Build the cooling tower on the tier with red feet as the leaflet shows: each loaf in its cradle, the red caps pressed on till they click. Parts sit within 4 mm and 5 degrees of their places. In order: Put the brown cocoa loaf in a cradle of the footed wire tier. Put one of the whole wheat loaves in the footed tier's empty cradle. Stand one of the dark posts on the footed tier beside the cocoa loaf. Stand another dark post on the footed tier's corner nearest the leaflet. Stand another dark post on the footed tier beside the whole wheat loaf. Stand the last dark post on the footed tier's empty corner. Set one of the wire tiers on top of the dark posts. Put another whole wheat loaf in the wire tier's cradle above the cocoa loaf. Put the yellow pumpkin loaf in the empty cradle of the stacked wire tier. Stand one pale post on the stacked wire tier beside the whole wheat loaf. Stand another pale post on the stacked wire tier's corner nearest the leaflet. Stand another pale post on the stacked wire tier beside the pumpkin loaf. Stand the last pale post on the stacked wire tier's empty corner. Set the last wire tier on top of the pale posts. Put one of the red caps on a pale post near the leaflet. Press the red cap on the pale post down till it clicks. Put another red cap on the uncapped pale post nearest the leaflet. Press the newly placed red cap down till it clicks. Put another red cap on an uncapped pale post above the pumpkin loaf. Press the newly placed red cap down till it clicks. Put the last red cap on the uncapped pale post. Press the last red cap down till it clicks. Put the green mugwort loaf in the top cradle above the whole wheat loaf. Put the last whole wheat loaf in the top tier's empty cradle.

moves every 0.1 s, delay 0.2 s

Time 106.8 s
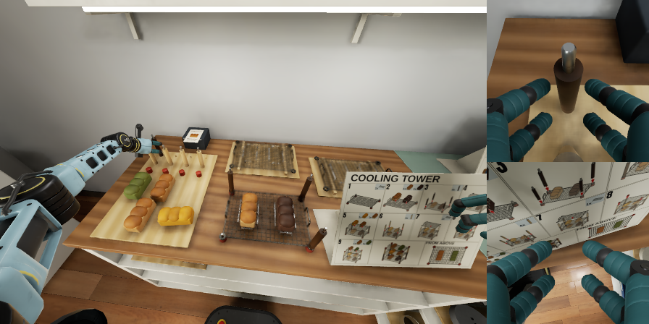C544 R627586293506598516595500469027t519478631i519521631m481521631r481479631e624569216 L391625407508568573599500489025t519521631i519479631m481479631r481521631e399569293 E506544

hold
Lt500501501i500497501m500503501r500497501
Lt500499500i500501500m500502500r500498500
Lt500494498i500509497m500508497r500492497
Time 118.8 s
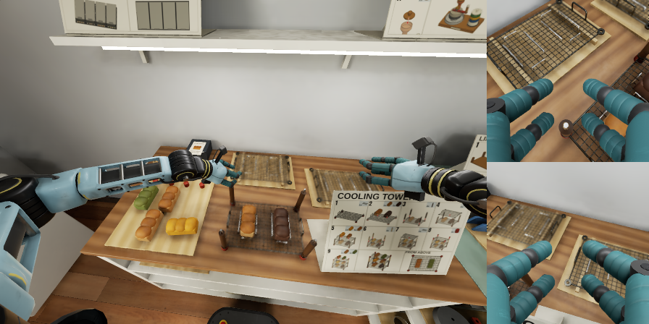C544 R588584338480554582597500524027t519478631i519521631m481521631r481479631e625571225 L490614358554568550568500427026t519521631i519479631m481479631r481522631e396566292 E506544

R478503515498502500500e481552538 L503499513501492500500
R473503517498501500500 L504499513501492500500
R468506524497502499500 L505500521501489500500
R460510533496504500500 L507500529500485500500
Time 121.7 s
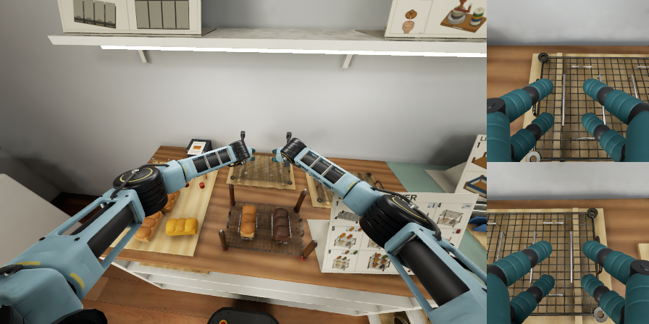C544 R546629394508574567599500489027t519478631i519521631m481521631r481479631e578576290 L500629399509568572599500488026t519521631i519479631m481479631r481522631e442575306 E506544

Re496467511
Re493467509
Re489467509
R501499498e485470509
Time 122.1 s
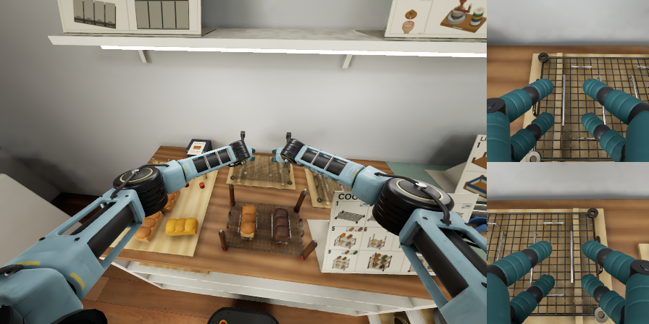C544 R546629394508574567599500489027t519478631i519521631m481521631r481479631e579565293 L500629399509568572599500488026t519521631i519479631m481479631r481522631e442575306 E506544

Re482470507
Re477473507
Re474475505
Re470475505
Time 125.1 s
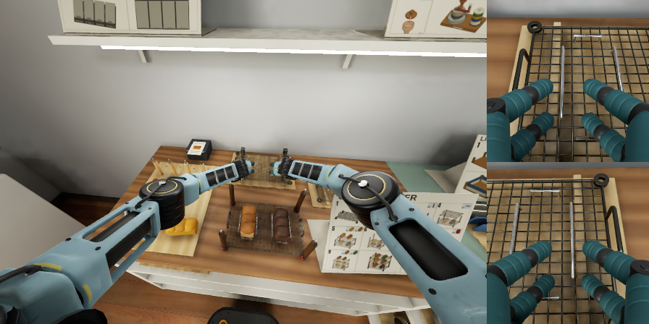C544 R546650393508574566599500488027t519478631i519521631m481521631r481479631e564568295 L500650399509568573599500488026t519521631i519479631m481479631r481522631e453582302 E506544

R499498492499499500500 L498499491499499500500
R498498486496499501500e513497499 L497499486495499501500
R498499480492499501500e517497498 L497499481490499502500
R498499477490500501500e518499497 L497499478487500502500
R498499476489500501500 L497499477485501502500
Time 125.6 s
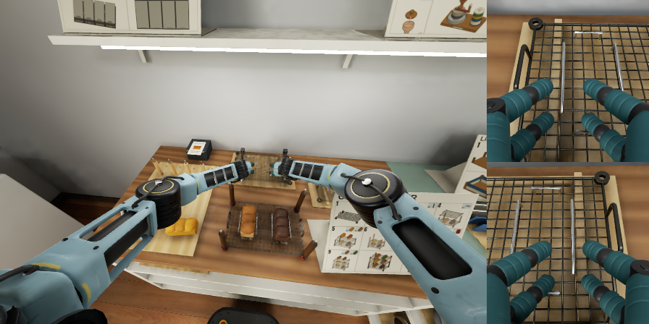C544 R546650391507576564599500489027t519478631i519521631m481521631r481479631e568567295 L500650396508570571599500489026t519521631i519479631m481479631r481522631e449581303 E506544

R498499476488500501500 L497499477485501501500
R497499477488500502500 L497499478484500501500
R497500480488500502500 L498500481484500502500
R498499484489500501500 L498499485485500502500
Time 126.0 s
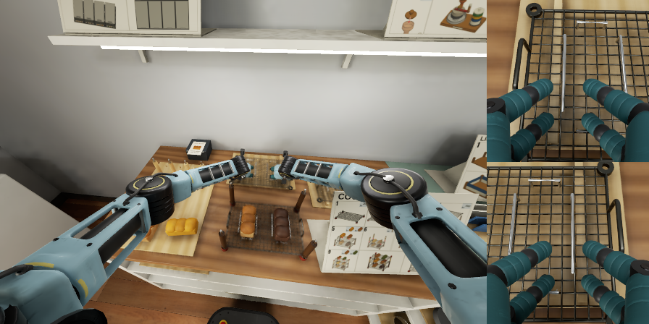C544 R545650383506584554599500489027t519478631i519521631m481521631r481479631e573565294 L499650388507581558599500489026t519521631i519479631m481479631r481522631e445580304 E506544

R499493491492500501500 L499493491489500501500
R500485497 L499484497
R503471502 L498471502
R507462504499500500500 L494462505499500500500
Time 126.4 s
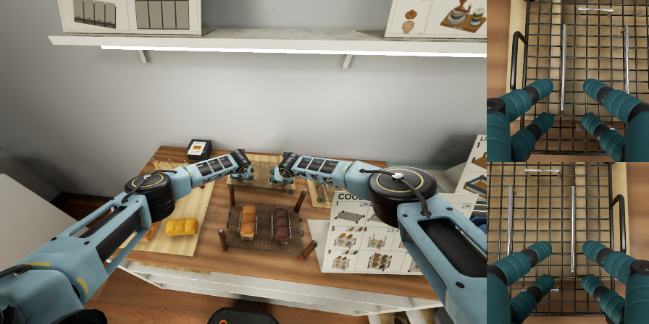C544 R545649378505590544599500489027t519478631i519521631m481521631r481479631e574563294 L498649384505590544599500489026t519521631i519479631m481479631r481522631e446578304 E506544

R518467503496500500500 L482467507496500501500
R528478501493500501500 L472478507493500501500
R531489500492500501500 L470489506493500501500
R526494499493500501500 L474495505494500501500
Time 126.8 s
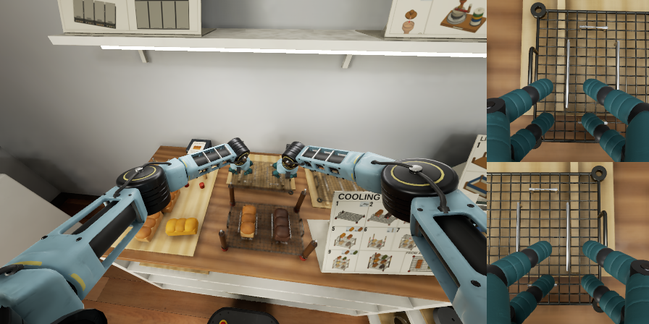C544 R548639380505591541599500489027t519478631i519521631m481521631r481479631e579558294 L495639386505591541599500489026t519521631i519479631m481479631r481522631e443573307 E506544

R518497499 L482497503496500500500
R511497498498500500500 L488497501497500500500
hold
R502499498 L497498498
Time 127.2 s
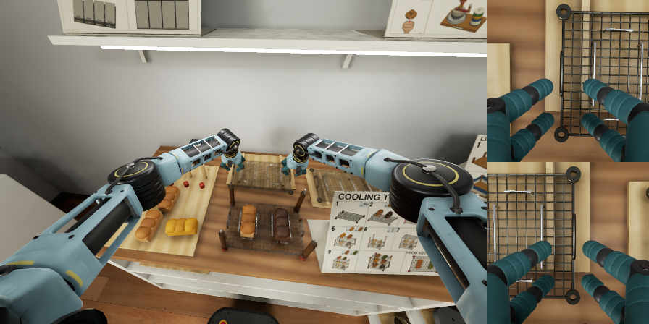C544 R557637380504594534599500489027t519478631i519521631m481521631r481479631e581559293 L487637388504594535599500489026t519521631i519479631m481479631r481522631e440571307 E506544

hold
hold
hold
hold
hold
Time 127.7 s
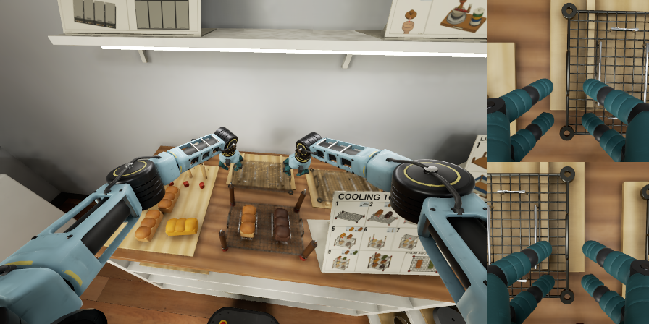C544 R558637380504594534599500489027t519478631i519521631m481521631r481479631e581559293 L486637388504594534599500489026t519521631i519479631m481479631r481522631e441571307 E506544

R500511498 L499512500
R500524498 L499524502500501500500
R499533499500501500500 L500533502
R499534499 L500534501
R499527499 L500527499
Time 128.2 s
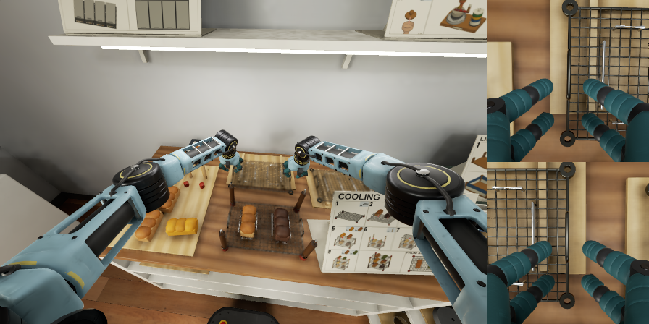C544 R558643380504594533599500489027t519478631i519521631m481521631r481479631e578563293 L486643389504594533599500488026t519521631i519479631m481479631r481522631e446574306 E506544

R500519498 L499519497
R500509497 L499510496
hold
R499500498
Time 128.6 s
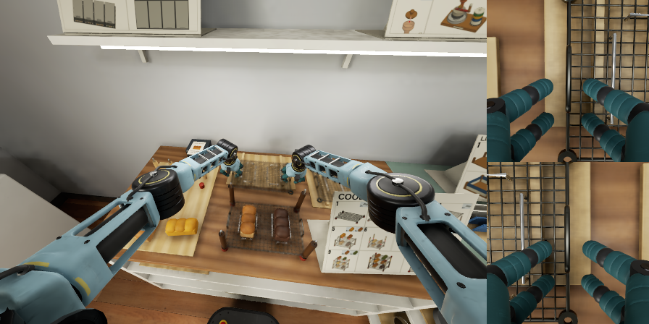C544 R558651380504594533599500488027t519478631i519521631m481521631r481479631e574569293 L486651390504594533599500488026t519521631i519479631m481479631r481522631e453576304 E506544

hold
R499499498
hold
L499498497
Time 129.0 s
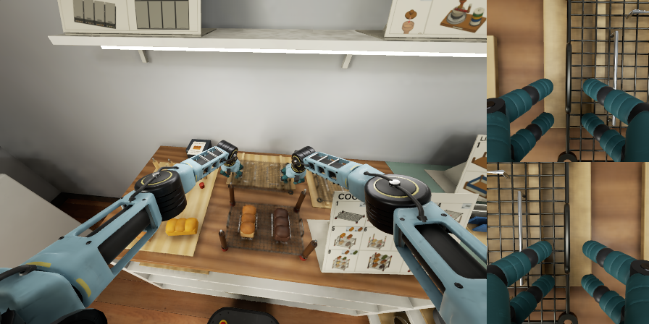C544 R558652380504594534599500488027t519478631i519521631m481521631r481479631e574569293 L486652390504594534599500488026t519521631i519479631m481479631r481522631e453576304 E506544

Rt500506500i500495500m500495500r500506500 Lt500494500i500505500m500505500r500495500
hold
Rt500506500i500494500m500494500r500506500 Lt500494500i500505500m500505500r500495500
Rt500506500i500494500m500494500r500506500 Lt500494500i500505500m500505500r500495500
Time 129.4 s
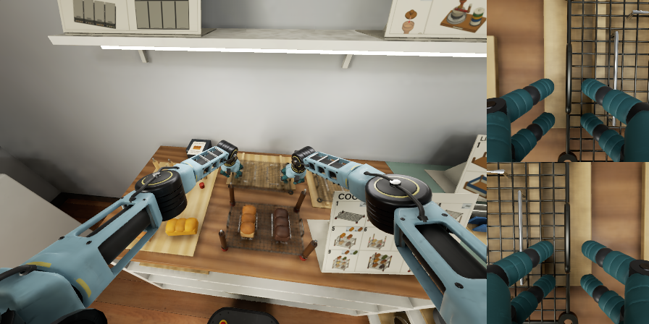C544 R558652380504594534599500488020t519482631i519518631m481518631r481482631e574569293 L486652390504594534599500488019t519517631i519482631m481482631r481518631e453576304 E506544

Rt500506500i500494500m500494500r500506500 Lt500494500i500505500m500505500r500495500
Rt500506500i500494500m500494500r500506500 Lt500494500i500505500m500505500r500495500
Rt500506500i500494500m500494500r500506500 Lt500494500i500505500m500505500r500495500
Rt500506500i500494500m500494500r500506500 Lt500494500i500505500m500505500r500495500
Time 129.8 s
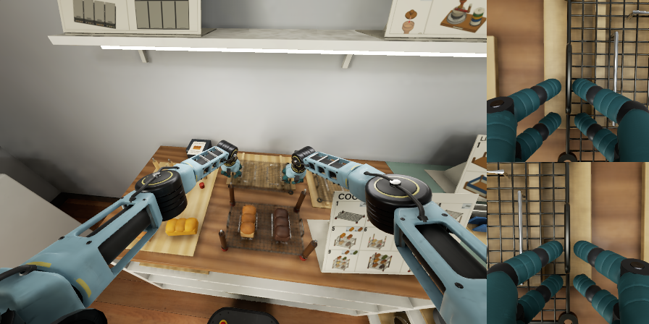C544 R558652380504594534599500488006t519490631i519511631m481511631r481489631e574569293 L486652390504594534599500488006t519510631i519488631m481487631r481513631e454576304 E506544

Rt500501500i500494500m500494500r500505500 Lt500499499i500505500m500505500r500495500
Rt500504497i500495497m500495497r500505497 Li500505500m500505500r500495500
Rt500508495i500490494m500491494r500509494 Lt500498499i500501499m500503500r500497500
Rt500510495i500487493m500488493r500513493 Lt500493498i500505497m500504498r500496498
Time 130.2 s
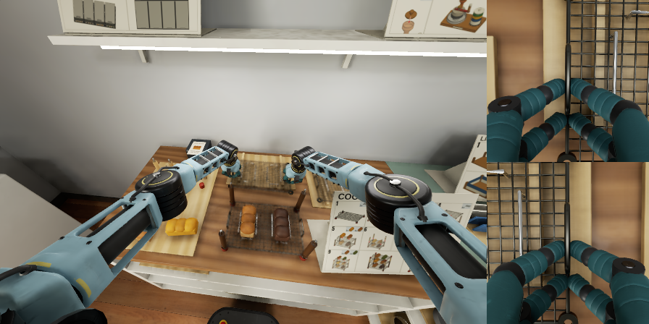C544 R558652380504594534599500488000t519492632i519507632m481507632r481493632e574569293 L486652390504594534599500488000t519508631i519492632m481493631r481507631e453576304 E506544

Lt500490496i500509495m500508495r500492495
Rm500488494r500512494 Lt500490496i500511495m500510495r500490495
R500495498 L499495496t500495498i500506497m500505497r500495497
R500490498r500512494 L499490497t500497499i500505498m500506497r500494497
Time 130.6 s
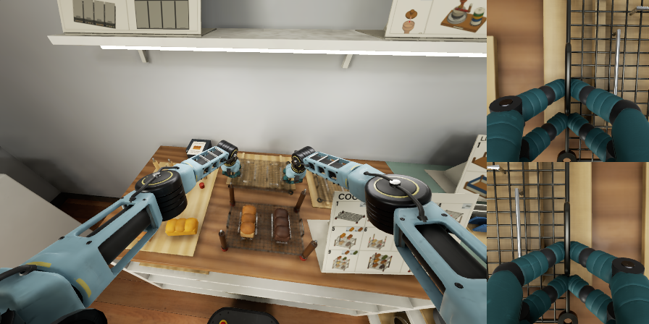C544 R558652380504594533599500488000t519496629i519503629m481506630r481495630e574569293 L486652390504594534599500488000t519503630i519496630m481494630r481506630e454576304 E506544

R500480498i500493496 L499480497t500496498i500506497m500508496r500492496
R500469497t500504499i500495498m500490496r500510496 L499468496t500498499i500503499m500505498r500495498
R500459496i500495497m500490495r500510495 L499459495t500497499i500504499m500506498r500494498
R500454495499500500500t500505497i500493496m500488494r500512494 L499454493500500500500i500505498m500507497r500493497
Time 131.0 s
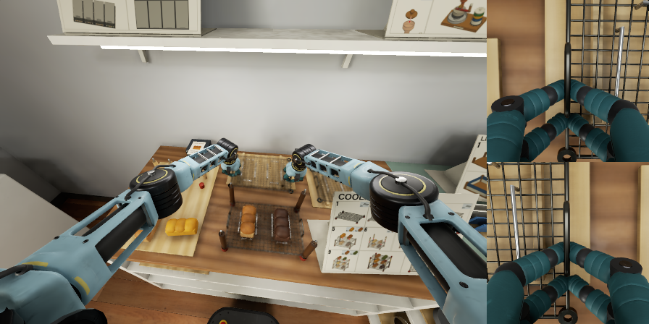C544 R558647380504594534599500488000t519497629i519502629m481506630r481495630e577565293 L486647389504594534599500488000t519502630i519496629m481494630r481506630e448575305 E506544

R501453493498500499500t500506496i500492495m500486493r500513493 L499452492499500500500t500495498i500507497m500509496r500491496
R501453491497500497500t500506497i500491495r500514493 L500453489497499500500t500494497i500509496m500511495r500489495
R502454489496501495500 L500454487496499500500t500493497i500509495m500512494r500488494
R501454487496501493500i500491495 L501455485496499500500t500493496i500511494m500514493r500487493
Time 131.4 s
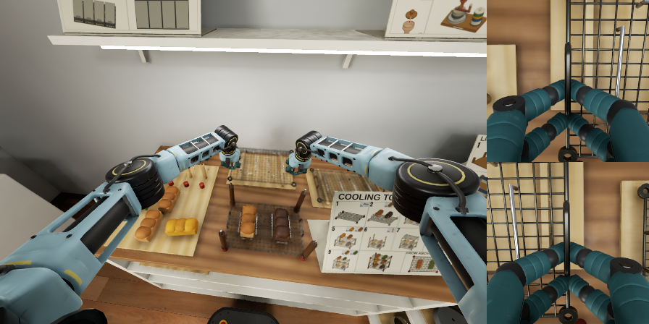C544 R558631379505595532599498488000t518498629i519501628m481506630r481495630e583555292 L486631388504594533599500488000t519502630i519498629m481494630r481506630e439569307 E506544

R501457483495501491500t500507497 L501457481496500501500t500492496
R500461477495501490500t500508496m500485493e500473498 L501461475496500501500t500492496i500511494r500486493
R500468469494501489500e502474496 L500468468495499500500
R500477462493501488500e503477495 L499477462495499500500
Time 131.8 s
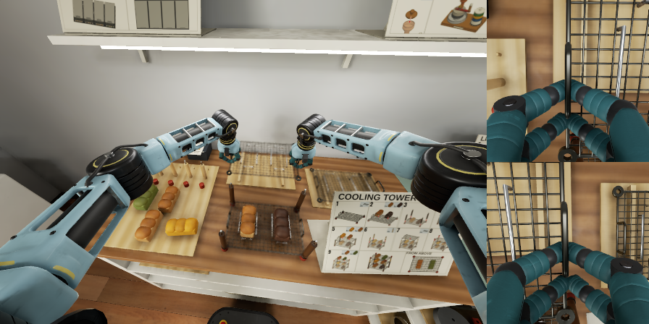C544 R559617374515595527599489487000t518496630i519502628m481506630r481495630e585546291 L486617382503596529599500489000t519502630i519497629m481494630r481505630e433563308 E506544

R499486458493501488500e503481495 L499487458495500500500
R498495456494501488500 L499495456495500501500
R498501455494501488500r500515493 L498501455495500501500
R498504455494501488500 L498504455495500500500
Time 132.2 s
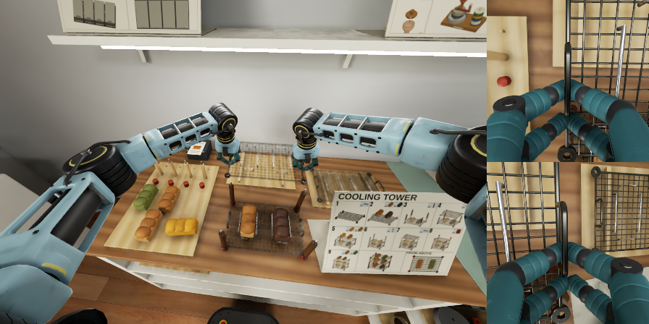C544 R559611360528594521596474488000t518495630i519502628m481506630r481495630e587538289 L486611368503597524599500489000t519501630i519497629m481494630r481505630e425561307 E506544

R498505455494501489500 L498506455495500500500
R498506455494501489500 L498506455495500500500
R498506457495501491500 L498506457
R498506460495501492500 L498506460496500501500
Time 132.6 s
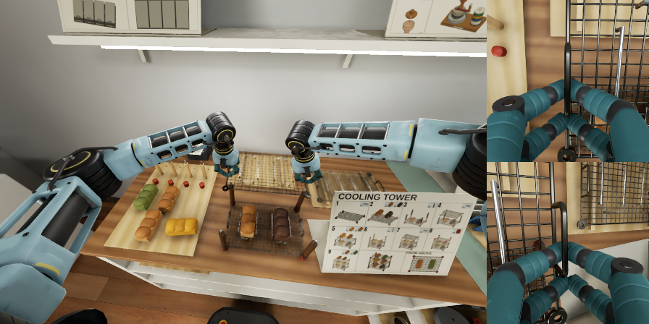C544 R559613345540590515591461489000t518495630i519502628m481506630r481495630e588535288 L485613353502598520599500489000t519502630i519496630m481494630r481505630e418563304 E506544

R498505465496501494500t500510495 L499505465
R499504472 L499504472497500500500
R499503479498500499500 L499503480497500500500
R499501486498500500500 L500502487
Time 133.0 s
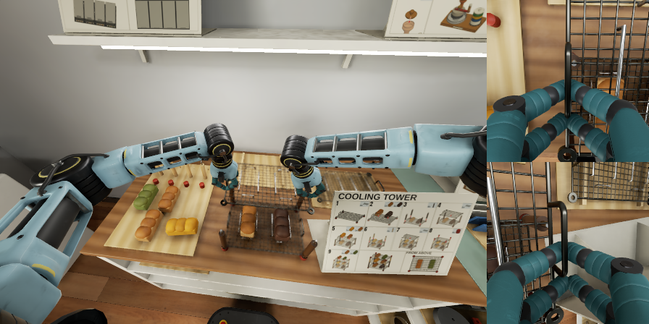C544 R558615333547587511588454490000t518495630i519502628m481506630r481495631e589534287 L485615341502599517599500489000t519502630i519497629m481494630r481505630e413565302 E506544

R499500492 L500500492
R500499496
L500499497
R500499498
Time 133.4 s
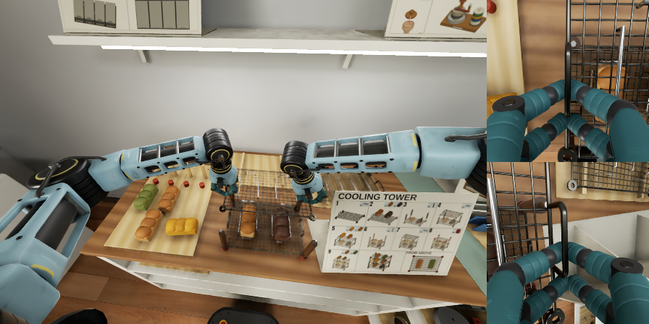C544 R558615330547588509588453491000t518495630i519502628m481506630r481495631e590534287 L485616338501599515599500489000t519502630i519497629m481494630r481505630e412565302 E506544

hold
hold
hold
L500499499
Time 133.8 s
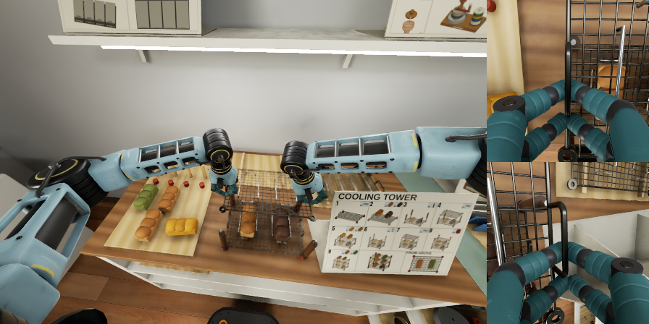C544 R558615330547588509588453491000t518495630i519502628m481506630r481495631e590534287 L485616338502599514599500490000t519502630i519497629m481494630r481505630e412565302 E506544

L501500500
hold
hold
hold
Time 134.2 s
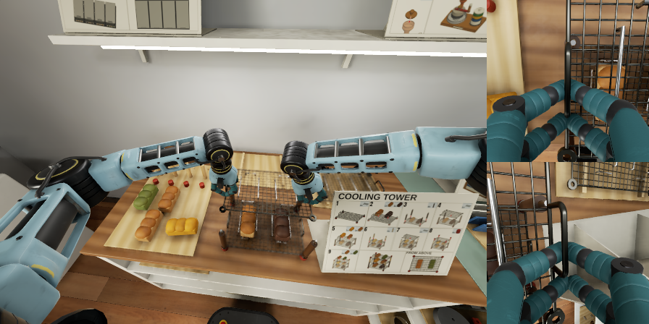C544 R558615330547588509588453491000t518496630i519502628m481506630r481495631e590534287 L485616338501599514599500489000t519501630i519497629m481494630r481505630e413565302 E506544

R499500491 L500500491
R499501482 L500501482501500500500
R499502471501500500500 L499502472i500513493
R499503465e508495494 L499503466
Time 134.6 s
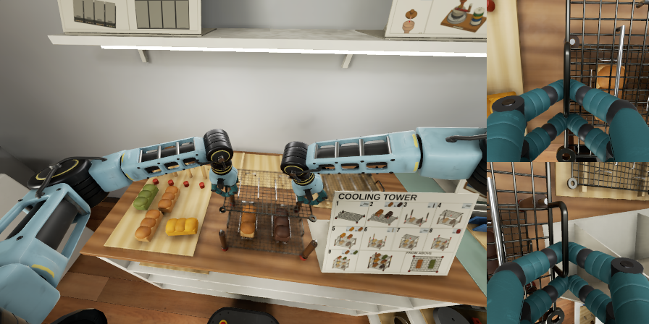C544 R558616327547588509588453491000t518496630i519502628m481506630r481495631e591533286 L485616336502599515599500489000t519500629i519497629m481494630r481505630e412565301 E506544

R499503466 L499503467
R499503472 L499503472
R499501481 L499502481
R500501488 L500501488
